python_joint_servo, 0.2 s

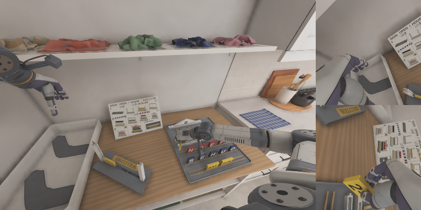R joints 35 78 -64 113 61 -29 -18, 479 -338 140, 25 -19 -95, 60 80 0, 8, tips 15 36 124, 24 59 125, 6 59 125, -10 42 56, -22 42 51. L joints 94 43 -62 99 67 -98 49, 592 200 510, 0 0 -100, -100 0 0, 96, tips 15 12 123, 21 -106 124, 4 -106 125, -13 -107 122, -28 -104 102. Torso joints 865. Base. Head -22 35. Camera 132 -33 744, 76 -30 -57, -37 -93 0
right.servo_j([0.619, 1.362, -1.109, 1.974, 1.070, -0.509, -0.312])
right.gripper.move(0.008)
right.move_thumb(0.015, 0.036, 0.124)
right.move_index(0.024, 0.059, 0.125)
right.move_middle(0.006, 0.059, 0.125)
right.move_ring(-0.010, 0.042, 0.056)
right.move_little(-0.022, 0.042, 0.051)
left.servo_j([1.638, 0.745, -1.076, 1.731, 1.171, -1.706, 0.854])
left.gripper.move(0.096)
left.move_thumb(0.015, 0.012, 0.123)
left.move_index(0.021, -0.106, 0.124)
left.move_middle(0.004, -0.106, 0.125)
left.move_ring(-0.013, -0.107, 0.122)
left.move_little(-0.028, -0.104, 0.102)
torso.move(0.865)
base.move(0.000, 0.000, 0.000)
head.move(-0.377, 0.612)

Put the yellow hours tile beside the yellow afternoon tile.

right.servo_j([0.685, 1.205, -1.141, 1.938, 1.204, -0.592, -0.599])
right.gripper.move(0.000)
right.move_thumb(0.017, 0.048, 0.121)
right.move_index(0.023, 0.054, 0.124)
right.move_middle(0.006, 0.053, 0.123)
right.move_little(-0.021, 0.041, 0.052)
left.servo_j([1.638, 0.745, -1.076, 1.731, 1.172, -1.706, 0.854])
